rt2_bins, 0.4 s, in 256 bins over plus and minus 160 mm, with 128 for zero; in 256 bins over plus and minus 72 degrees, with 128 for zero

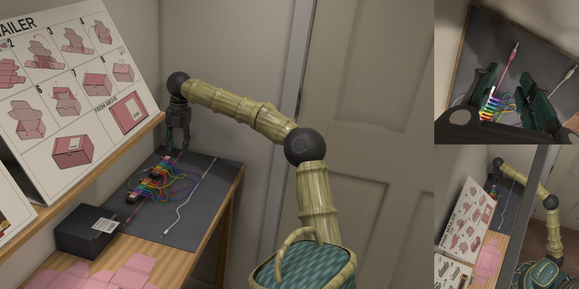R 845 -354 60, -2 5 -100, -82 -57 -1, 42. Base. Camera -118 454 763, 60 -64 -48, -70 -71 6

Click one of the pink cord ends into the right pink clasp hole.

0 130 126 125 128 128 126 223 128 128 128
